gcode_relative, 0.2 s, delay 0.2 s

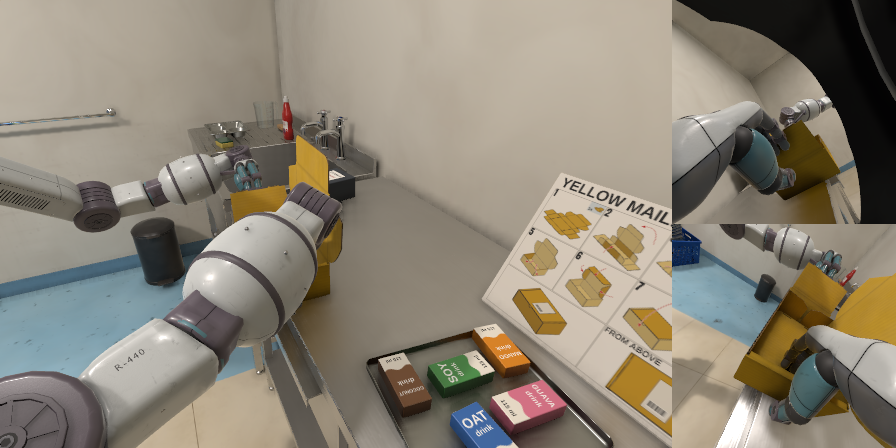R 757 -94 24, -1 -4 -100, 8 100 -4, 62, tips 22 17 153, 30 100 154, 6 99 154. L 759 234 103, -1 -80 -60, 0 60 -80, 34, tips 21 -31 153, 30 -85 154, 6 -85 155. Base. Camera 579 -737 523, 36 81 -46, 91 -41 -2

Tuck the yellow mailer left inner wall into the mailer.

T1 G91 G1 X0.0 Y0.0 Z0.0 A0.0 B0.0 C0.0 S64.5
T2 G91 G1 X-1.7 Y-29.1 Z-3.2 A0.5 B-0.2 C-0.3 S33.9
